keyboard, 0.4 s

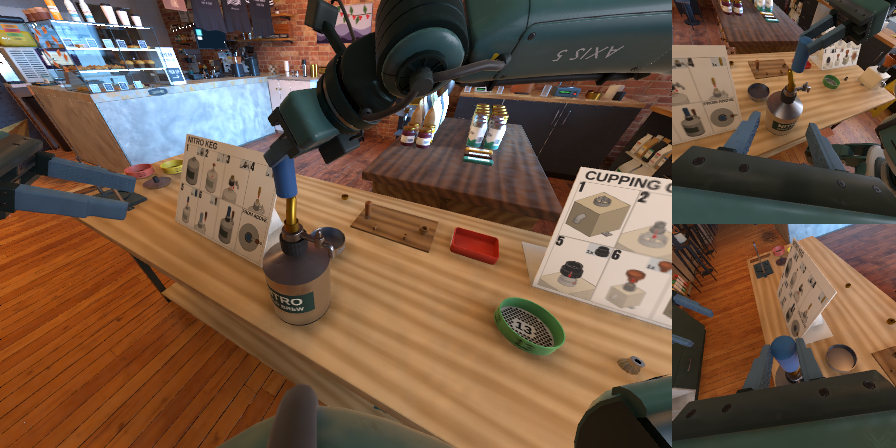R -74 113 318, -65 58 48, 60 0 80, 33. L -266 137 240, 74 52 42, 49 0 -87, 64. Base. Head -8 37. Camera 472, 0 60 80, 100 0 0

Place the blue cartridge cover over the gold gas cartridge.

R> a1 f36 l1 x11
